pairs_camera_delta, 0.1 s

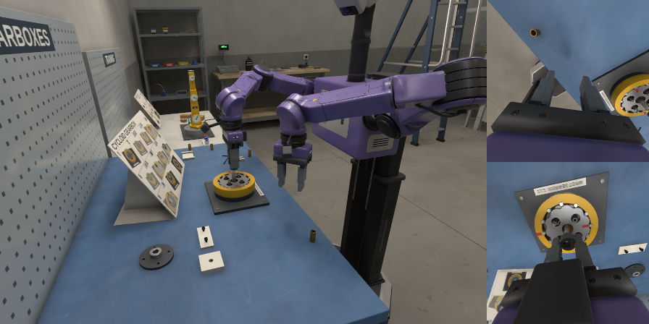R -34 2 943, 3 91 41, 28 38 -88, 27. L 138 62 783, 3 91 41, -87 -18 46, 47. Base. Camera 514, -3 -91 -41

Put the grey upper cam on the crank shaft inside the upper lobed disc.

R: position x=-1 y=+5 z=+3 rotation rx=+0.0 ry=+0.1 rz=+0.0 grip=-27 | L: position x=+0 y=+0 z=+0 | base forward=+0 left=+0 turn_left=+0.0
